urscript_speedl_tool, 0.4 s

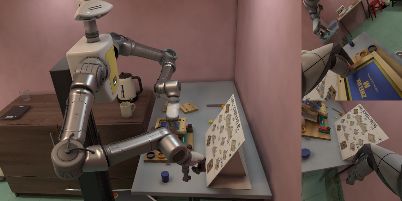R 89 770 815, 0 100 0, 76 0 65, 17, tips 16 27 122, 17 75 123, 7 47 80, -11 43 71. L 27 798 1199, 0 100 1, 15 -1 99, 2, tips 17 -39 134, 17 -64 135, 7 -49 68, -11 -47 60. Base. Camera 922, -5 45 89, 99 11 0

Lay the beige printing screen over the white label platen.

speedl(in_tool([0.000, 0.000, 0.000, 0.00, 0.00, 0.00]), a=5) # right
rq_move(213) # right
set_thumb([0.000, 0.000, 0.000]) # right
set_index([0.000, 0.000, 0.000]) # right
set_middle([0.000, 0.000, 0.000]) # right
set_ring([0.000, 0.000, 0.000]) # right
speedl(in_tool([0.001, -0.054, 0.048, 0.00, 0.00, 0.00]), a=5) # left
rq_move(255) # left
set_thumb([0.000, 0.000, 0.000]) # left
set_index([0.000, 0.000, 0.000]) # left
set_middle([0.000, 0.000, 0.000]) # left
set_ring([0.000, 0.000, 0.000]) # left
set_base([0.000, 0.000, 0.000])
